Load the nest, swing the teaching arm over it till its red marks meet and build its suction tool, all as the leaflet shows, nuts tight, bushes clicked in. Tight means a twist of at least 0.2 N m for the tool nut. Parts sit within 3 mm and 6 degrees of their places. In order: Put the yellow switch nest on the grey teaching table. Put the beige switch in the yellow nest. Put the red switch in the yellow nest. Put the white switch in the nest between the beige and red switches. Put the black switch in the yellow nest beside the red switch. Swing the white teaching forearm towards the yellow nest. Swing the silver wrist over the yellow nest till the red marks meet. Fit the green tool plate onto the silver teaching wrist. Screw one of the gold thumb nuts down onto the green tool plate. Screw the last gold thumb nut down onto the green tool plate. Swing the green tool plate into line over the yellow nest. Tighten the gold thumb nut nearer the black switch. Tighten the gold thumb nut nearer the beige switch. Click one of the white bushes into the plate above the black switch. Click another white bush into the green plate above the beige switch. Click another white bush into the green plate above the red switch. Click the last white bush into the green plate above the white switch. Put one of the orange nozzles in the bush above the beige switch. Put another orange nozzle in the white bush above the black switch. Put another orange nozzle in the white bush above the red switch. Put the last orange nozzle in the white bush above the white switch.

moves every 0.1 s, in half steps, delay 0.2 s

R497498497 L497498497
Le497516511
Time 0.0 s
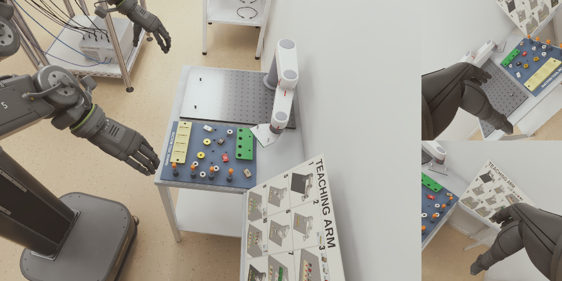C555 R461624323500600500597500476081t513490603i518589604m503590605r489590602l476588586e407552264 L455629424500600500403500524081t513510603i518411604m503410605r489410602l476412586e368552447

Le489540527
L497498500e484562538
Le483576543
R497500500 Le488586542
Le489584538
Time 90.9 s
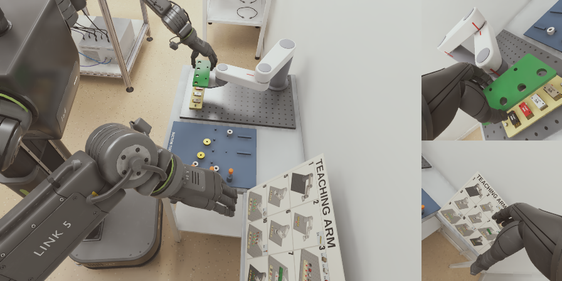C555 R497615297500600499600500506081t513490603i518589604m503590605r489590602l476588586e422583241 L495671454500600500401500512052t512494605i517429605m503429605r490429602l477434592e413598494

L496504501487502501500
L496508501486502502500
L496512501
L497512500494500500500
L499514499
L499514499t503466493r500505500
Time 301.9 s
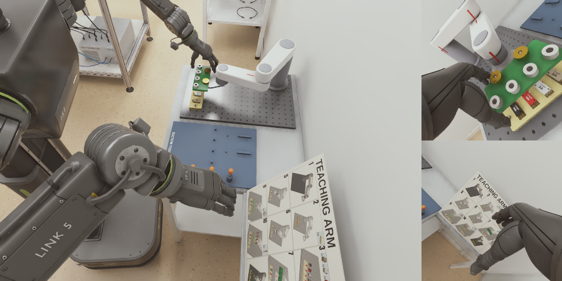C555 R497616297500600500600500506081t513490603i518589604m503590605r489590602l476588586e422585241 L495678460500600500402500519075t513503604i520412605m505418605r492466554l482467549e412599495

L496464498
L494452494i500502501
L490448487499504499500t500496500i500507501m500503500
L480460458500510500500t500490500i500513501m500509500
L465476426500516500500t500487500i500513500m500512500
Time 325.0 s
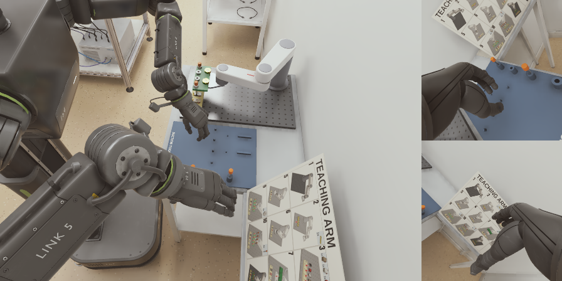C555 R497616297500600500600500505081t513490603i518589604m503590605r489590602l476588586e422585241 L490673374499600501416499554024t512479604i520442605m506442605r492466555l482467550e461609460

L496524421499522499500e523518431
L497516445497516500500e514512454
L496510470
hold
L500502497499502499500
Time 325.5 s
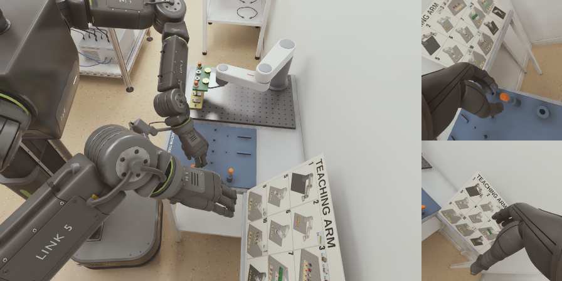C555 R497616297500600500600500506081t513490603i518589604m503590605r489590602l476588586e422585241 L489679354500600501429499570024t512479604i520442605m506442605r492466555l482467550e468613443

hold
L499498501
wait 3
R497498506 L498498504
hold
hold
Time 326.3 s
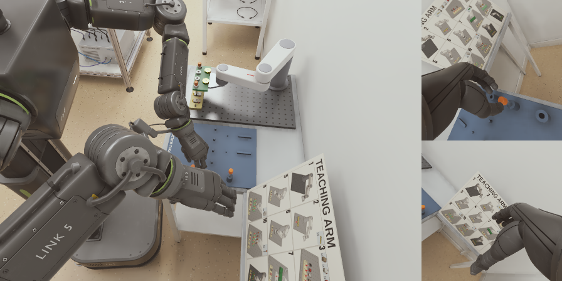C555 R497616297500600500600500506081t513490603i518589604m503590605r489590602l476588586e422585241 L489680352500600500430500572024t512479604i520442605m506442605r492466555l482467550e469614441

hold
hold
L494512503500502500500
L493524504500504500500
L493530504
L494530503t500497500i500503500m500502500
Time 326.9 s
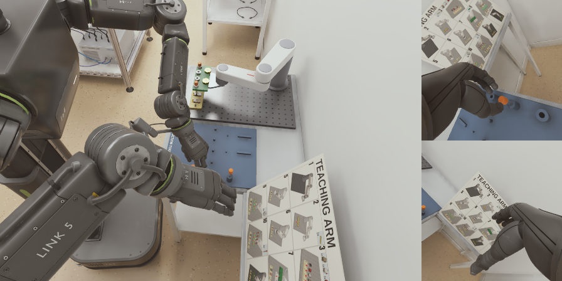C555 R497616297500600500600500506081t513490603i518589604m503590605r489590602l476588586e423585241 L489680352500600500430500572024t512479604i520442605m506442605r492466555l482467550e468614441

L497522503500498500500t500495500i500505500m500504500
Li500505500m500505500
L499504501500496500500t500496500i500505500m500505500
Lt500496500i500505500m500505500
Lt500496500i500505500m500505500
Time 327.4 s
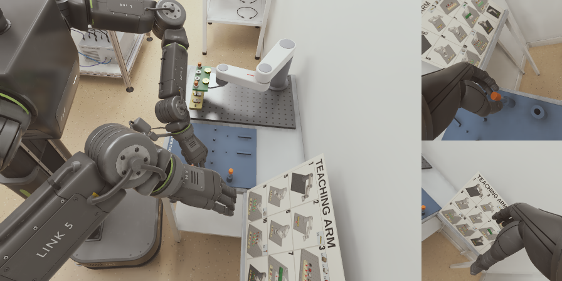C555 R497616297500600500600500506081t513490603i518589604m503590605r489590602l476588586e423585241 L489685352500600500431500572017t512475604i520446605m505445605r492466555l482467550e468617441

Lt500496500i500504500m500505500
Lt500499500i500501500m499500500
Lt501494498i499502499m500501499r500500499
L497490503t501490496i499504498m500503498r500500497l500500498
R497498500 L497472503499500499500t501488496i499506498m500505498l501500498
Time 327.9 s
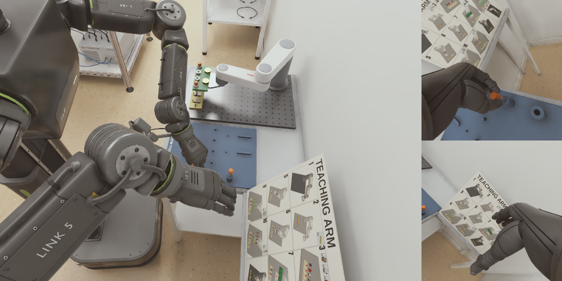C555 R497616297500600500600500506081t513490603i518589604m503590605r489590602l476588586e423585241 L489686352500600500430500571009t512472605i520451606m505451606r492466555l482467550e468618441

L497456503t501490497
R499496499 L499448501i498507498m499506498r500500498l501500498e507466504
L498450510r500500498e505462511
L499462525t501490497m500505498r500500498l500500498
L499470551
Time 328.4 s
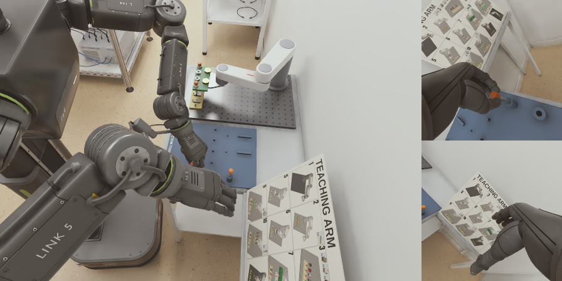C555 R497616297500600500600500506081t513490603i518589604m503590605r489590602l476588586e423585241 L489680352500600500430500571006t513470604i520451606m505451605r492466552l483467548e468615442

R497498503 L498472576m500504498r500500498l500500498
R497498503499500499500 L499468603
L500464624e449452606
L500460639r500499498l500499499e435442614
L501458646
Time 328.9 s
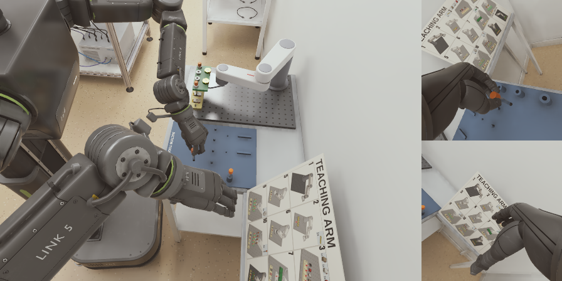C555 R497615297500600500600500506081t513490603i518589604m503590605r489590602l476588586e422585241 L489673363500600500430501571006t512471604i520451606m505452605r492467550l482467545e465609453

L501458649
L499458650
L499456650r500499499l500499499
L499456650
L501456649
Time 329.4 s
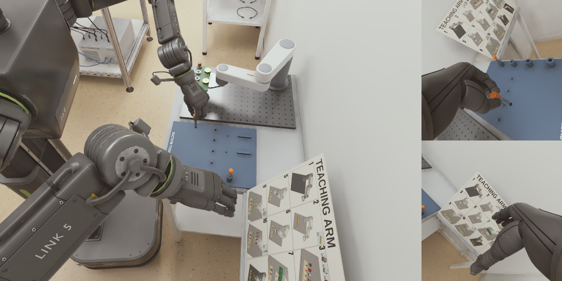C555 R497615297501600500600499506081t513490603i518589604m503590605r489590602l476588586e422585241 L489665391501600499430501571006t512471604i520451606m505452605r492466548l482466544e449598476

L501456649e383480559
L501456649e384490550
L501456649e393500538
L501458649500502500500
L501462646
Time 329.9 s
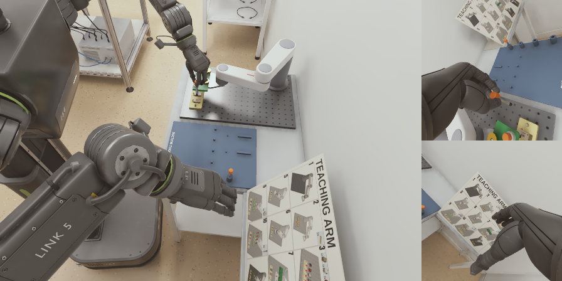C555 R497615297501600500600499506081t513490603i518589604m503590605r489590602l476588586e422585241 L490657421501600500430501571006t512471604i520451606m505452605r492465547l482465543e425593491

R497500500 L500482627
L501514596
L499536562
L499544534
L500534514
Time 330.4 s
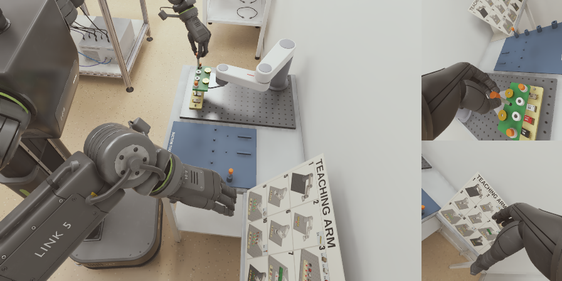C555 R497615297501600500600499506081t513490603i518589604m503590605r489590602l476588586e422585241 L490652448501600499430501572006t512471604i520451606m505452605r492465547l482465543e408595495

hold
Lt500490496m500503498r499499500
hold
L497500500
hold
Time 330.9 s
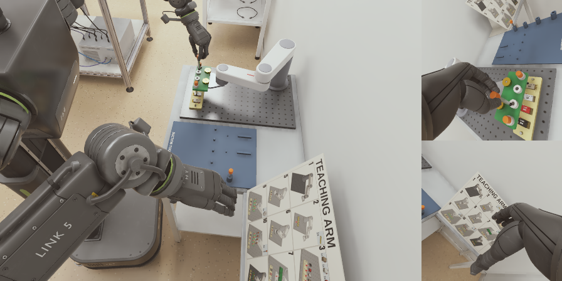C555 R497615297501600500600499506081t513490603i518589604m503590605r489590602l476588586e422585241 L491658452501600499431501572006t512471604i520451606m505452605r492465547l482465543e408596495

hold
hold
L497498497
R497500497
hold
hold
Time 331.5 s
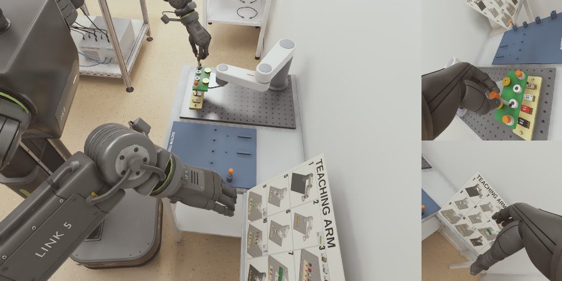C555 R497615297501600500600499506081t513490603i518589604m503590605r489590602l476588586e422585241 L491658452501600500430501572006t511470603i520451606m505451605r491464547l482465543e408596495

L499500499
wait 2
L497500497
L496502493
L496506490t502491498i499508497
L496508493
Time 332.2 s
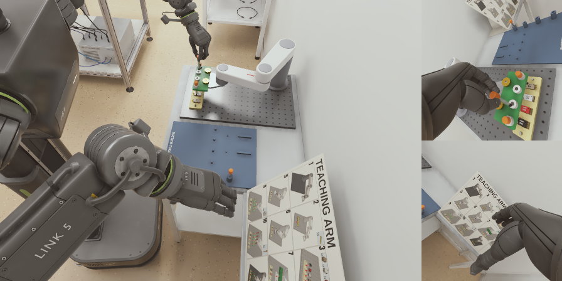C555 R497616297501600500600499506081t513490603i518589604m503590605r489590602l476588586e422585241 L491658452501600500430501572006t511470603i520451606m505451605r491464547l482465543e408596495

L496512496
L497512497
hold
L499498501
L499496501
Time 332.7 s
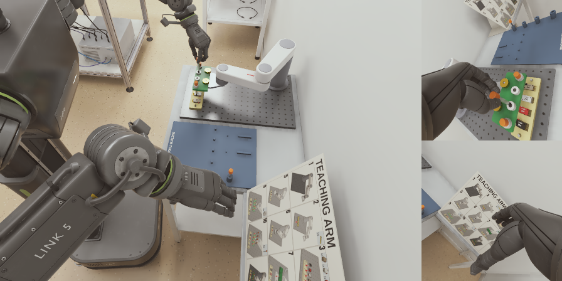C555 R497615297501600500600499506081t513490603i518589604m503590605r489590602l476588586e422585241 L490660451501600500430501572006t511471604i520452605m505452604r491464547l482465543e409597495

hold
Lt502489497i498506498m500503500
hold
hold
L497492500
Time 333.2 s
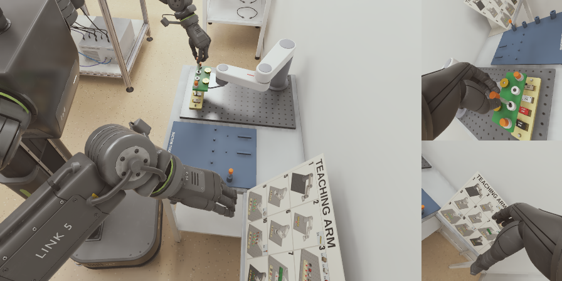C555 R497616297501600500600500506081t513490603i518589604m503590605r489590602l476588586e422585241 L490660451501600500430501572006t511471604i520452605m505452604r491464547l482465543e409597495

L497488500
hold
L499492499
hold
hold
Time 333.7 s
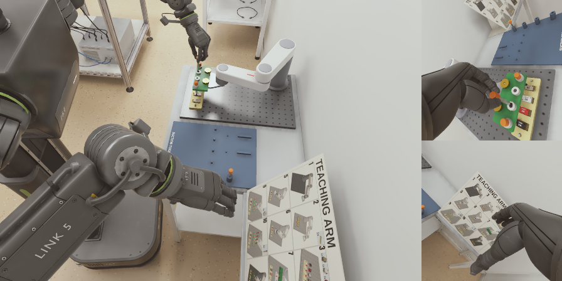C555 R497616297501600500600499506081t513490603i518589604m503590605r489590602l476588586e422585241 L490658451501600500430501572006t512470604i520452605m505451605r491464547l482465543e408597495

hold
L499498501
L500502503
L501506504
L501510504
L500512503
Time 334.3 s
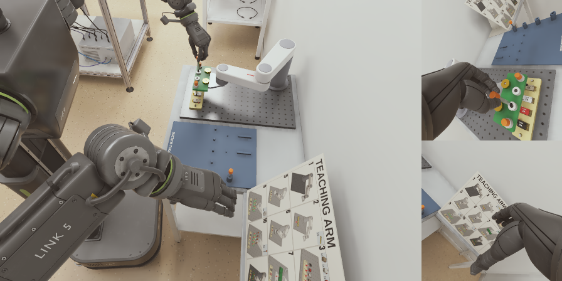C555 R497616297501600500600499506081t513490603i518589604m503590605r489590602l476588586e422585241 L490658451501600500430501572006t512470604i520452605m505451605r491464547l482465543e408597495

L499512501
hold
L497504500
hold
hold
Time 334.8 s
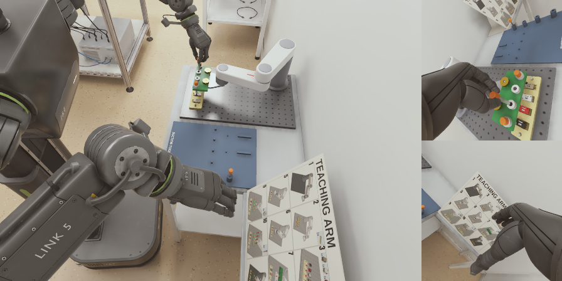C555 R497616297501600500600499506081t513490603i518589604m503590605r489590602l476588586e422585241 L491660451501600500430501572006t512470604i520452605m505451605r491464547l482465543e409597495

L496510501
L494524503t503490497i499508497m500504498
L494540503
L497552503
L496552501
L497546500
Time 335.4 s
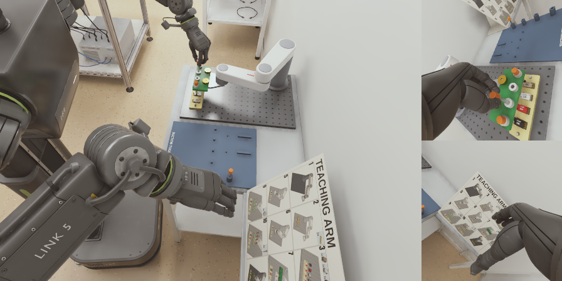C555 R497615297501600500600499506081t513490603i518589604m503590605r489590602l476588586e422585241 L490664452501600500430501572006t512470604i520452605m505452605r491464547l482465543e409597495

L497532500
L497522500t501492497i498506498m500503499
L497510500500498500500t500497499i499502499m500501499
L497504500500496500500t500501500i500499500m500499500
Lt500501500i500499500m500498500
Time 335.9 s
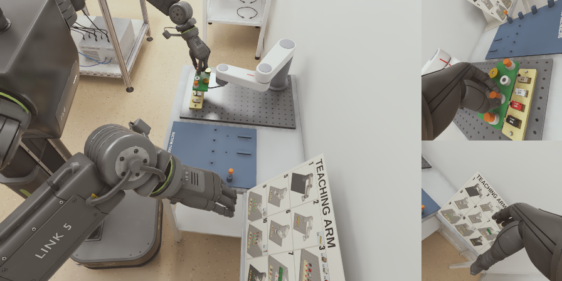C555 R497616297501600500600499506081t513490603i518589604m503590605r489590602l476588586e422585241 L490672452501600500430501572006t512470604i521452605m505452605r491464547l482465543e412599495

Lt500502500i500498500m500497500
Lt500502500i500498500m500497501
Lt500505500i500493500m500493501r500501501l500500501
Lm500491501r500501504l500500502
L499500499t501504500m501490501r500501503l500501503
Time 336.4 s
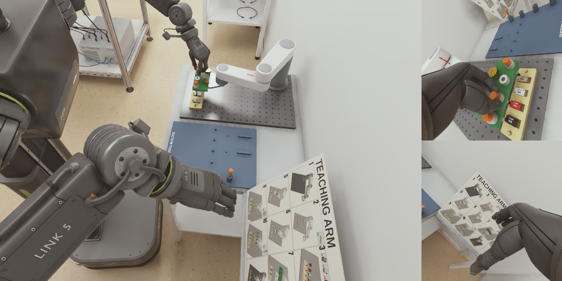C555 R497616297501600500600499506081t513490603i518589604m503590605r489590602l476588586e422585241 L490673452501600500429501571010t512473605i520450605m505450604r491464547l482465543e412599495

Lm501495501r500501506l501502505
L499496499m501500500
L497480500t500501500i499499500m500501500l500500502
L499460499501500501500r500500502l500500501
R496498501 L502452490l500500501
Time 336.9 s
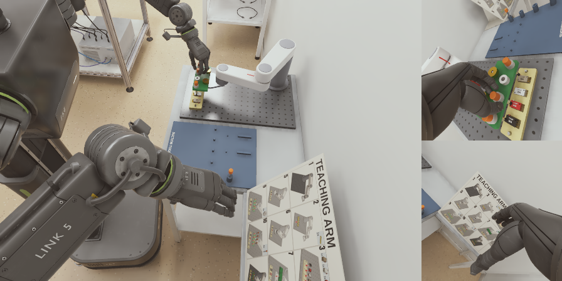C555 R497616297501600500600499506081t513490603i518589604m503590605r489590602l476588586e422585241 L490673452501600500429501571023t513478605i521443606m506441605r491466553l482467548e412599495

R497498503 L506458478500502500500
L511476451500504500500
R499500501 L520494423500508500500e557488487
L529506395500510500500e587486478
L534514374500514500500e606486463
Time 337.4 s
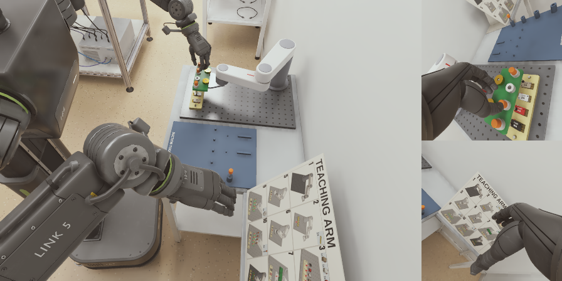C555 R497615297501600500600499506081t513490603i518589604m503590605r489590602l476588586e422585241 L491666449500600500430500571024t513479605i520442606m505442605r491466555l482467549e412598495

L534518359500514500500e617490452
Re503506500 L537518354499514499500e622494439
L536520352499514499500e623498427
Re500496500 L538520351499516499500
L538520351500516497500
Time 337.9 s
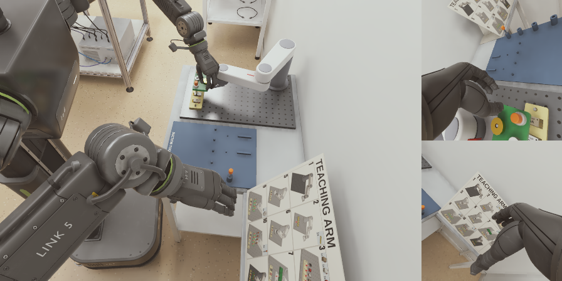C555 R497616297501600500600499506081t513490603i518589604m503590605r489590602l476588586e423585241 L498669425500600501436499577024t513479605i520442606m505442605r491466555l482467549e433595487

L538520351500516497500
L536520352499514499500
L539520352499514499500
L539520352499514499500
L537520354499514499500e571532372
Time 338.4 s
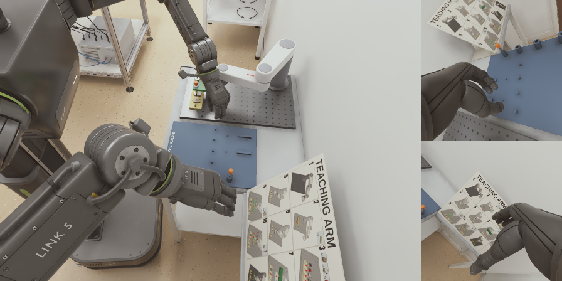C555 R497616297501600500600499506081t513490603i518589604m503590605r489590602l476588586e422585241 L506673395500600501445499583024t513479605i520442606m505442605r491466555l482467549e455597469

L537520357499514499500e560534368
L536520361499514499500e547536370
L533516375499512499500
L527512395497510497500
L519510421497508497500
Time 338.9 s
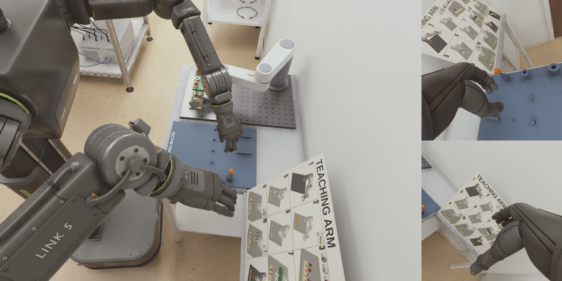C555 R497616297501600500600499506081t513490603i518589604m503590605r489590602l476588586e422585241 L514678366499600501454499589024t513479605i520442606m505442605r491466555l482467549e469603444

L513506447
L508502470
hold
hold
hold
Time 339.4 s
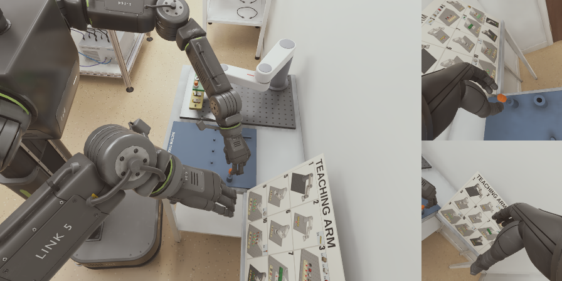C555 R497616297501600500600499506081t513490603i518589604m503590605r489590602l476588586e422585241 L519680350500600500458500591024t513479605i520442606m505442605r491466555l482467549e472609429

hold
hold
hold
R496498504 L498498504
hold
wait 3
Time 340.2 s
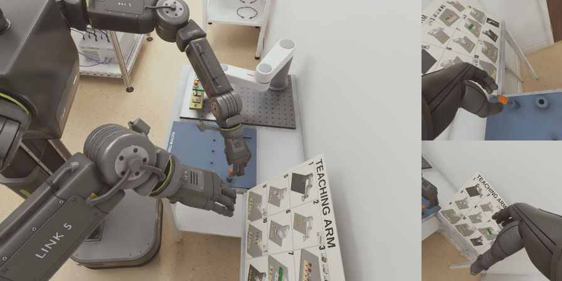C555 R497616297501600500600499506081t513490603i518589604m503590605r489590602l476588586e422585241 L519680349500600500458500591024t513479605i520442606m505442605r491466555l482467549e472609429

L496510501500504500500
L493522501500506500500
L493530501
L494528503t500497500i500503500m500503500
L497520503501500499500t500495500i500506500m500505500
L497510503501496499500t500495500m500505500
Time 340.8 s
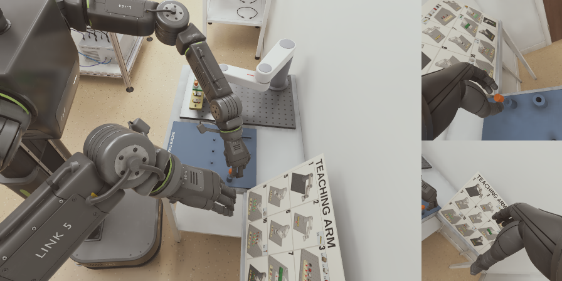C555 R497616297501600500600499506081t513490603i518589604m503590605r489590602l476588586e422585241 L519683349500600500461500592024t513479605i520442606m505442605r491466555l482467549e472611428

Lt500495500i500506500m500505500
Lt500495500i500506500m500505500
L499498501t500495500m500505500
Lt500498499i500502499m500501499
Lt501494498i500503499m500502499r500500499
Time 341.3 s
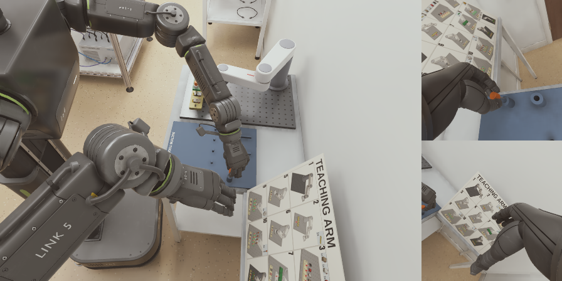C555 R497616297501600500600499506081t513490603i518589604m503590605r489590602l476588586e422585241 L519685349500600500459500591010t513472605i520451606m505449605r491466555l482467549e472613428

Lt501489496i499505498m500504498r500500497l501500498
R499498501 L497488503t501488496i499506498
R499498501501500501500 L497472503497500500500i499507497m499506497
R500498500 L497456503m499506498r500500498l500500498e504472510
L497448503r500500498
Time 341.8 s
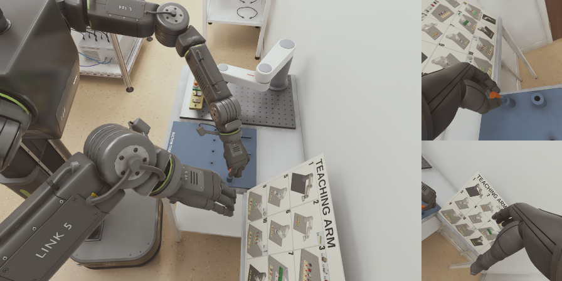C555 R497616297501600500600499506081t513490603i518589604m503590605r489590602l476588586e422585241 L519685349500600501459500591007t513470604i520451606m506450605r491466553l482467548e472612428

L494450508500496500500i498505499m500505498r500500498l500500498
R499498501 L490462524500488500500
L483470549500476500500r500500498l501499498
L476472573500462500500
L468468597500450503500
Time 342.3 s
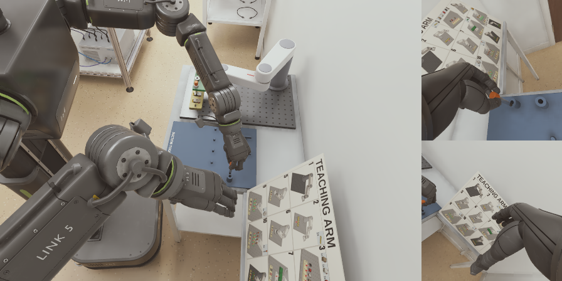C555 R497616297500600500600500506081t513490603i518589604m503590605r489590602l476588586e423585241 L518677350501600500457501590006t513470604i520452605m505451605r492466551l482467546e472606431

L460464615500440503500i499506498r500499498l500499499
L457460629499432501500e456472616
L456456636500426500500e446480618
L456456639500424500500e438484615
L454454640500424500500e432488606
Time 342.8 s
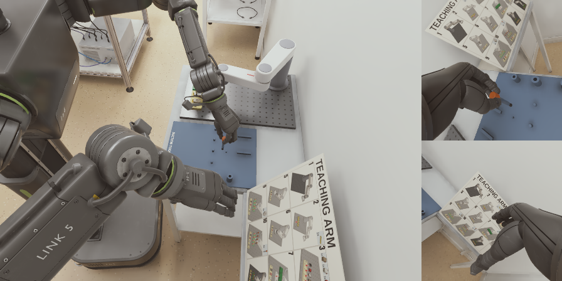C555 R497615297500600501600500506081t513490603i518589604m503590605r489590602l476588586e423585241 L512670372500600500426500567006t513470604i520453606m505451605r492465548l482465543e468597449

L456456642500424500500e428490596
L456456642500424500500e424490589
L456458642501424501500e422486583
L454456640501424501500e420486573
L453458642501424501500e416484569
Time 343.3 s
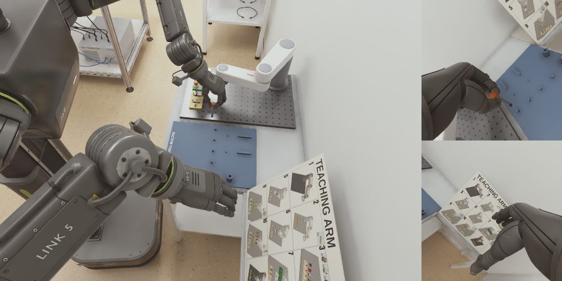C555 R497616297500600500600500506081t513490603i518589604m503590605r489590602l476588586e422585241 L503661400501600498402501521006t513470604i520453606m505451605r492465548l482465543e454594471

L453458642503424503500e417488560
L454460640503426503500e418480550
L456462639503426503500e420474543
L460482621503436503500e434478532
L468514591503450503500e457494522
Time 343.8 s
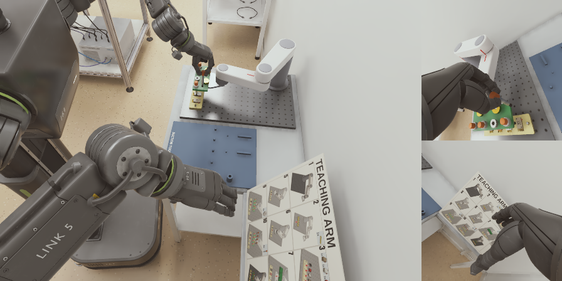C555 R497615297500600500600500506081t513490603i518589604m503590605r489590602l476588586e423585241 L494653428501600498405500469006t513470604i520453606m505451605r492465548l482465543e436591485

L479538559503468503500
L488544531
L494534514
L497520506
hold
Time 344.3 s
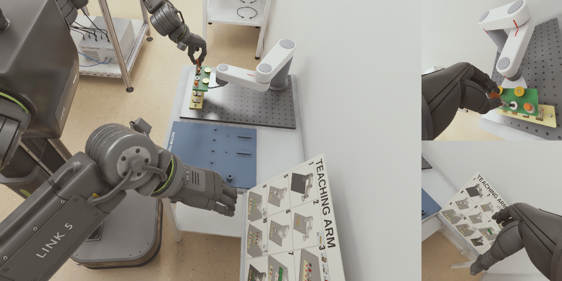C555 R497615297500600500600500506081t513490603i518589604m503590605r489590602l476588586e423585241 L490656443500600499417500444006t513470604i520453606m505451605r492465548l482465543e427590490

L497502500
hold
hold
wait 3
R497500497 L499498499
hold
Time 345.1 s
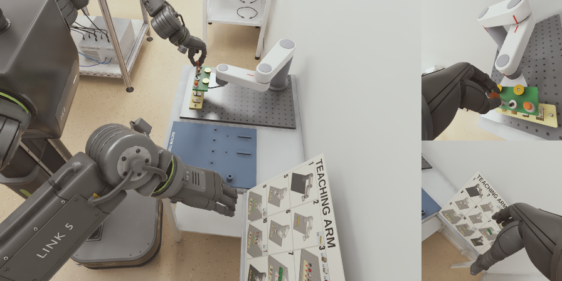C555 R497615297500600500600500506081t513490603i518589604m503590605r489590602l476588586e423585241 L490658443500600500417500444006t513470604i520453606m505451605r492465548l482465543e428591489

hold
hold
R499498501 L497500500
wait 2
L500502497
L503506497
L503510497
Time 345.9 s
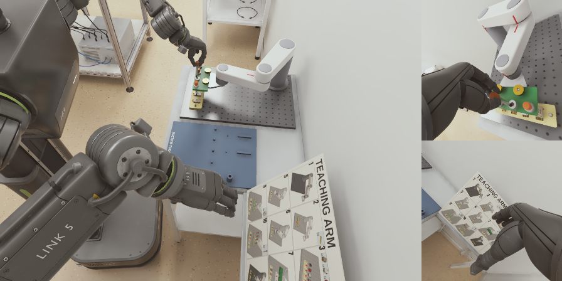C555 R497616297500600500600500506081t513490603i518589604m503590605r489590602l476588586e423585241 L490658443500600500417500444006t513470604i520453606m505451605r492465548l482465543e428591489

L501512499
L497512500
L497508500i499507497r500499499l500500499
hold
hold
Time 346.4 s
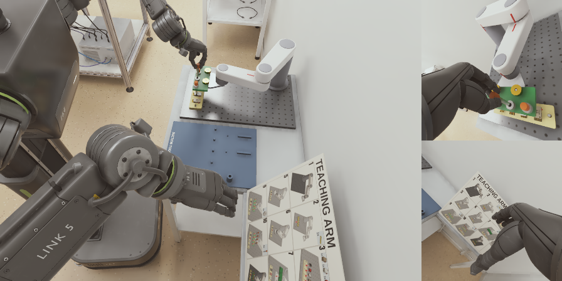C555 R497616297500600500600500506081t513490603i518589604m503590605r489590602l476588586e423585241 L490660442500600500417500444006t513470604i520453606m505451605r492465548l482465543e430592489

L499500501
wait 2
L496506501
L493518501
L492534500
L492548500
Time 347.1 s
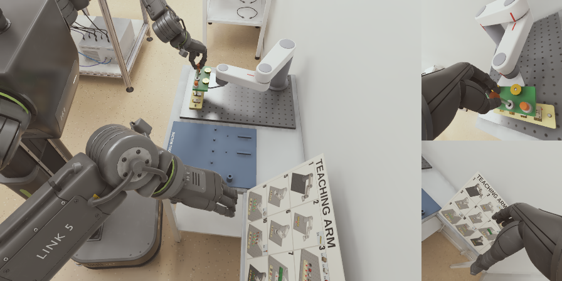C555 R497616297500600500600500506081t513490603i518589604m503590605r489590602l476588586e423585241 L490661442500600500417500444006t513470604i521453605m505451605r492465547l482465542e430592489

L494552500e516514493
L497548500e519512491
L497538500
L497524500t502490497i498505498r500499500
L497512500499498499500t501496499i499502499m500502499
